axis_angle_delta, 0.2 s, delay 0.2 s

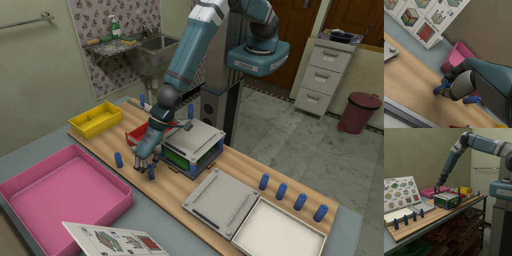R 46 -673 915, 0 0 -100, -4 -100 0, 12, tips 14 32 124, 24 56 126, 6 62 124. Base. Camera 458 -989 1486, -48 62 -63, 78 62 2

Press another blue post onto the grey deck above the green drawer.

position: 0.4 0.9 2.8; rotation: -0.02 -0.22 0.98 0.3; gripper: 0.0; thumb: 0.3 2.0 -0.7; index: -0.3 -1.2 -0.5; middle: 0.0 -0.6 -0.3
